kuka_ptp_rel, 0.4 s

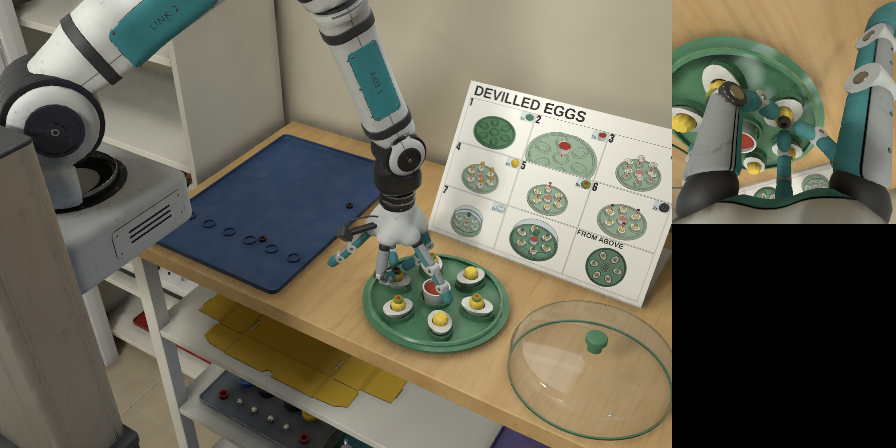R joints 33 52 107 0 21 -38, 466 -261 39, 0 0 -100, 100 8 0, 26, tips 0 -21 133, 108 -35 133, 12 17 133, -12 17 132, -112 -37 129. Torso joints 863. Base. Camera -402 -757 867, 66 47 -58, 56 -83 -4

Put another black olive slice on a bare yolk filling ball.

PTP_REL {A1 -6.58, A2 -3.52, A3 0.19, A4 0.01, A5 3.35, A6 6.58}
GRIP(25.8)
